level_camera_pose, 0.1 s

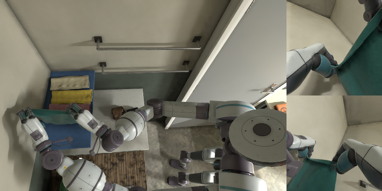R -285 773 338, -77 26 59, -20 -97 16, 0, tips 20 44 154, 27 61 154, 6 59 154. L -478 776 319, -64 26 72, 17 97 -19, 0, tips 21 -45 154, 33 -62 155, 6 -59 154. Base. Camera 2227, 7 87 48, 100 -8 0
R429693335423526559480403516000t500500500i500500500m500500500 L381694330436526572517597481000t500500500i500500500m500500500 B500500500

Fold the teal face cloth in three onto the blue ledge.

R429696335424526559480403517000t504529489i502481492m501492496 L381696330436527572518596480000t503468487i495519491m501507496
